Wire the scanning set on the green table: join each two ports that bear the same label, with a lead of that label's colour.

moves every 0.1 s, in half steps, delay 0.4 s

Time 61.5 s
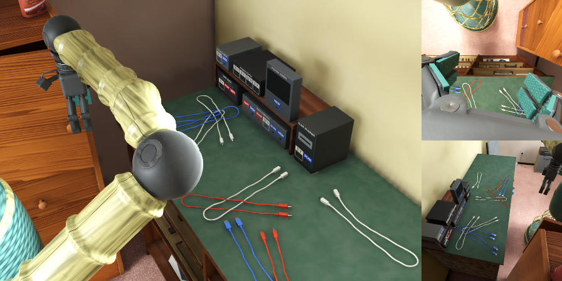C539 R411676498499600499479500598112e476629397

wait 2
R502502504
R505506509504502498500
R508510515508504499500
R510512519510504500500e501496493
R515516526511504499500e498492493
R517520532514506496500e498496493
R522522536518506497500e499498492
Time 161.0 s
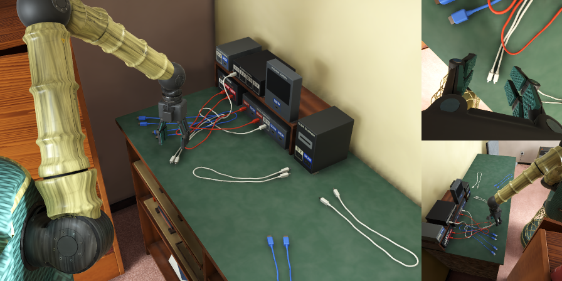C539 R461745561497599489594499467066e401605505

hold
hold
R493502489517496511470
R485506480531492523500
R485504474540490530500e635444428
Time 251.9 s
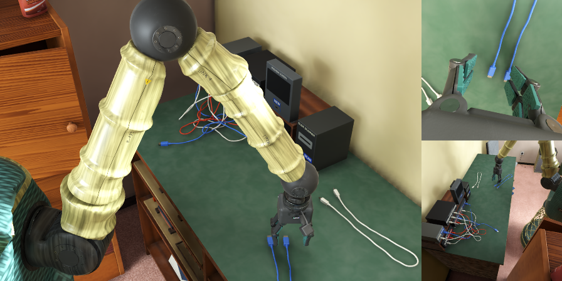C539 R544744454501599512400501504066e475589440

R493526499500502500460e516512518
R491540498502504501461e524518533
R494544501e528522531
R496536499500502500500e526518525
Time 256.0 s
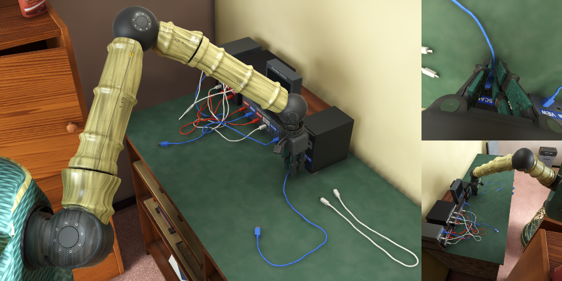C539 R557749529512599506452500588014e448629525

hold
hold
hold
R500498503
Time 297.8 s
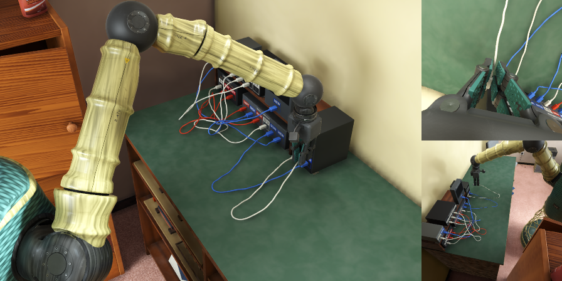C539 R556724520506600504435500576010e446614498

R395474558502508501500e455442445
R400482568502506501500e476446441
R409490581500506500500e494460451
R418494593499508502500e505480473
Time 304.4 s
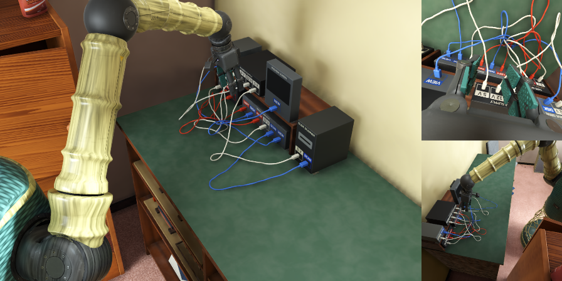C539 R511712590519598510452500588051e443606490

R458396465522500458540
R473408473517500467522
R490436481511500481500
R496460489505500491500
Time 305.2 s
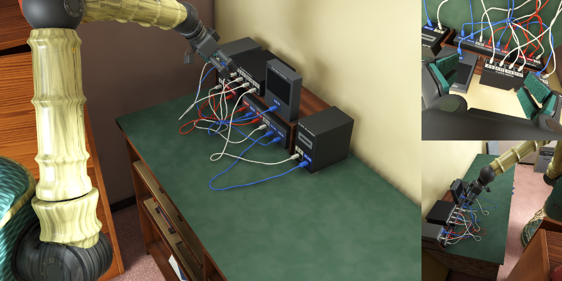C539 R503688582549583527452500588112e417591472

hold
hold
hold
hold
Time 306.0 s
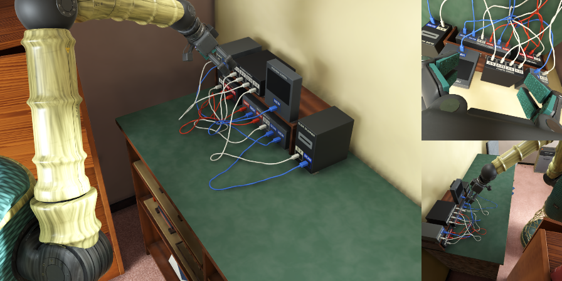C539 R502685582550582528452500588112e415591471

hold
hold
hold
hold
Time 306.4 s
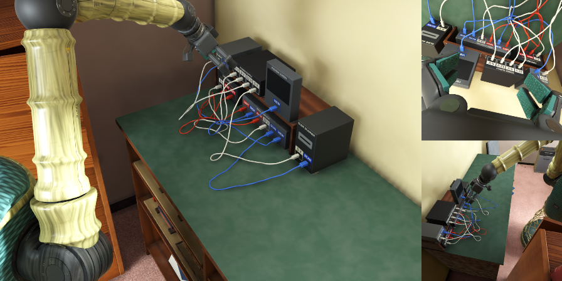C539 R502685582550582528452500588112e415591471

done
